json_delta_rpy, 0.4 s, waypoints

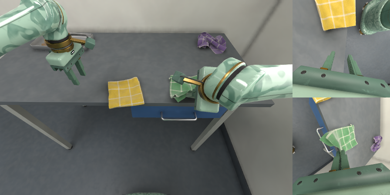R 442 -167 986, 59 -7 -81, 80 -10 59, 3. L 520 248 984, 0 0 -100, -98 19 0, 40. Base. Head 0 52. Camera 159 0 1324, 61 0 -79, 0 -100 0

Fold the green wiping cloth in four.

{"right": {"position": {"x": -3.1, "y": 0.5, "z": 23.4}, "rotation": {"roll": 1.9, "pitch": 15.1, "yaw": 0.4}, "grip": 0.01}, "left": {"position": {"x": 0.0, "y": -0.1, "z": 0.2}}, "base": {"forward": -0.2, "left": 0.0, "turn_left": 0.0}, "head": {"pan": 0.1, "tilt": 0.0}}
